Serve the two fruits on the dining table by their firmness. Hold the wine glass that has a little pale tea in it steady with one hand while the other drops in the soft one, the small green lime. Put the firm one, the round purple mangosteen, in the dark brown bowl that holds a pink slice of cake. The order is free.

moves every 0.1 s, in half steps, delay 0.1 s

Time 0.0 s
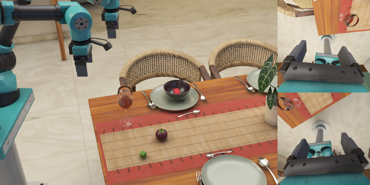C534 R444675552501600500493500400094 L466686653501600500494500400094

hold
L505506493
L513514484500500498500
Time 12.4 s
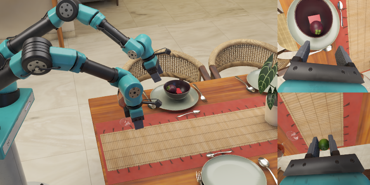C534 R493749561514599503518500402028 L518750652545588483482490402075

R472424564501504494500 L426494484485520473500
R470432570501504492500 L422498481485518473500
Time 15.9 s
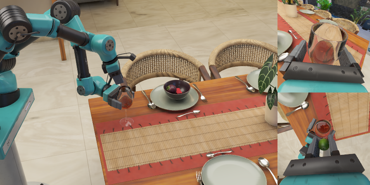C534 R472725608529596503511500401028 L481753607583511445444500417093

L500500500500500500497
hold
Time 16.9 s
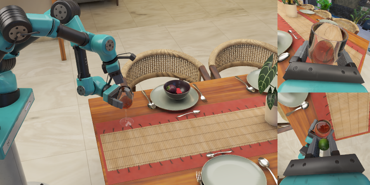C534 R472725608529596503511500401028 L481753607583510445444500417077

L500500500500500500497
hold
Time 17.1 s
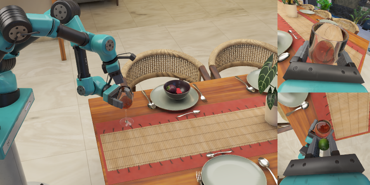C534 R472725608529596503511500401028 L481753607583510445444500417077

hold
L500500500500500500508
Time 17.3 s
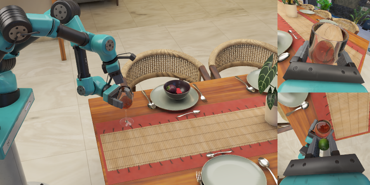C534 R472725608529596503511500401028 L481753607583510445444500417077

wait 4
R508510501500502498500
R515518505501502496500
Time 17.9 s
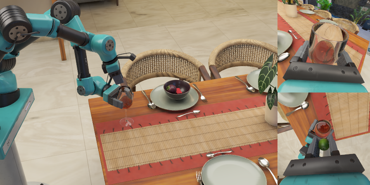C534 R472725608529596503511500401028 L481753607583510445444500417077

R519524506501500496500
R522526504501500496500
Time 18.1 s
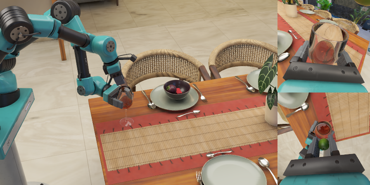C534 R474727608530595503510500400028 L481753607583510445444500417077

R520524504499500496500
R518518503
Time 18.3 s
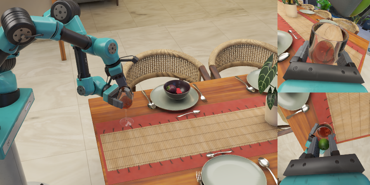C534 R476730609531595503510500400028 L481753607583510445444500417077

R513514505501500496500
R508510501501500496512
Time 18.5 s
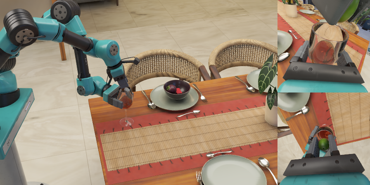C534 R478732609533594503510500400028 L481753607583510445444500417077

R502506500
R502502500
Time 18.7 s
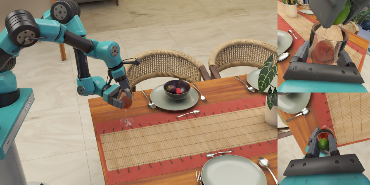C534 R479733609534594503510500400030 L481753607583510445444500417077

hold
hold
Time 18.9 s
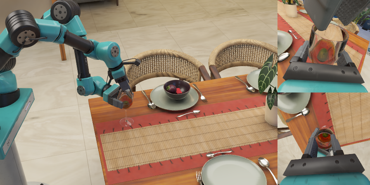C534 R480733609534594503510500400040 L481753607583510445444500417077

hold
R493488497500500502505
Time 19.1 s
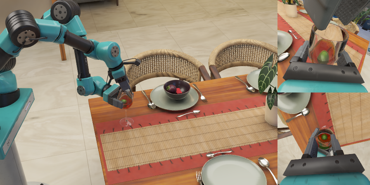C534 R480733609534594503510500400040 L481753607583510445444500417077

R483476493499500504515
R474460489501500504500
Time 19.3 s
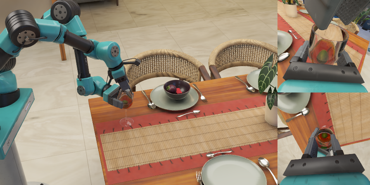C534 R479732609534594503510500400043 L481753607583510445444500417077

R466448485501500506514
R463440483499500508500
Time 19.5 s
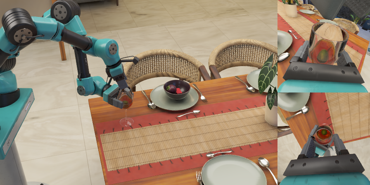C534 R476728608532595503510500400055 L481753607583510445444500417077

R463442483499500508508
R466450485499500508500
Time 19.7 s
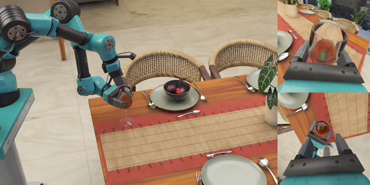C534 R472722606530595503510500400066 L481753607583510445444500417077

R472458488499500506503
R481470492499500504500
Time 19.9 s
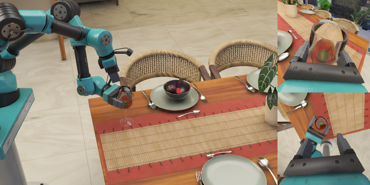C534 R468716604527596503510500400072 L481753607583510445444500417077

R489482494 L500500500500500500517
R494490497500500502500
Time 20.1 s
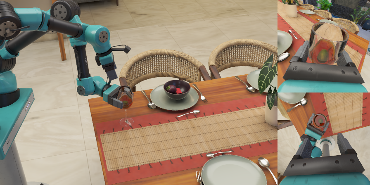C534 R466712603526597503510500401075 L481753607583510445444500417077

hold
hold
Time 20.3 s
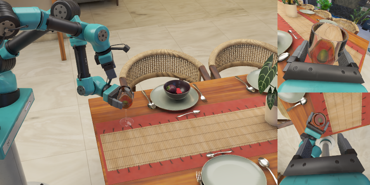C534 R465711603525597502510500401075 L481753607583510445444500417089

hold
hold
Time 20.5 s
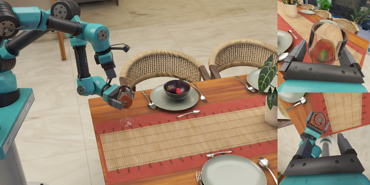C534 R465711603525597502510500401075 L481753607583510445444500417094

L491498504
L484498511
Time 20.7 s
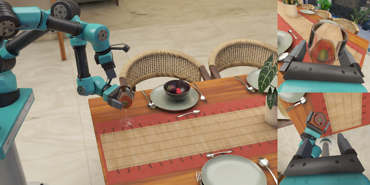C534 R465711603525597502510500401075 L481753607583510445444500417094

L474496517
L465496524
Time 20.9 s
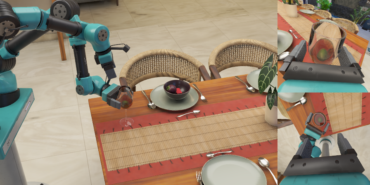C534 R465711603525597502510500401075 L479753608583510445444500417094

L458494531
L448494537
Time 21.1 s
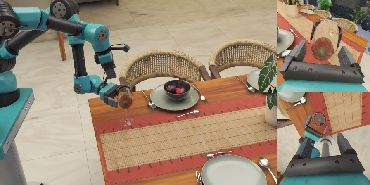C534 R465711603525597502510500401075 L475753611583511445444500417094

L446492537
L447492535
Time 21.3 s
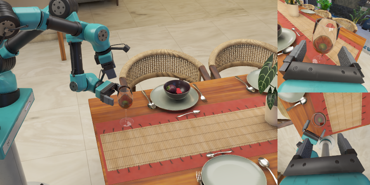C534 R465711603525597502510500401075 L469752615583511445444500417094

L456494530
L465496526
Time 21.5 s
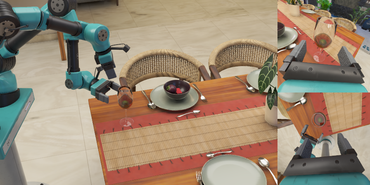C534 R465711603525597502510500401075 L463751619583511445444500417094

L474498517
L484498511
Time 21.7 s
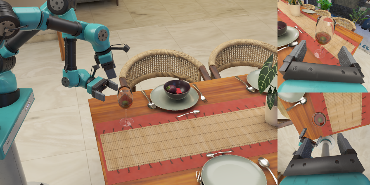C534 R465711603525597502510500401075 L459751622583511445444500417094

L493498505
hold
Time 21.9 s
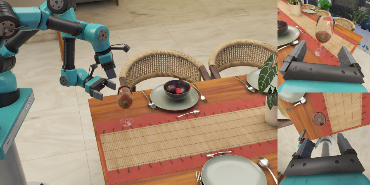C534 R465711603525597502510500401075 L457750623583510445444500417094

L500500500
hold
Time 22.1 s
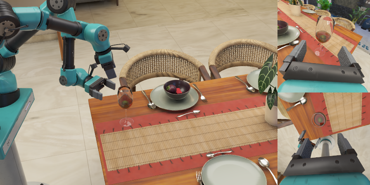C534 R465711603525597502510500401075 L457750623583510445444500417094

hold
hold
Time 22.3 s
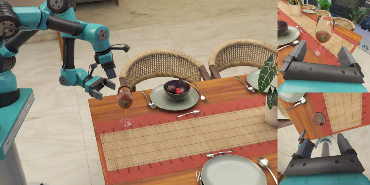C534 R465711603525597502510500401075 L457750623583510445444500417094

hold
hold
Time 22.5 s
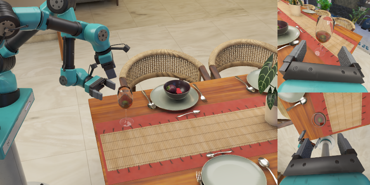C534 R465711603525597502510500401075 L457750623583510445444500417094

hold
hold
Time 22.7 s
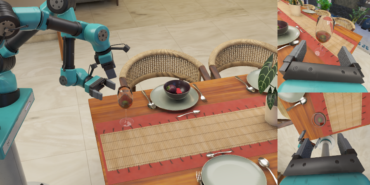C534 R465711603525597502510500401075 L457750623583510445444500417094

done
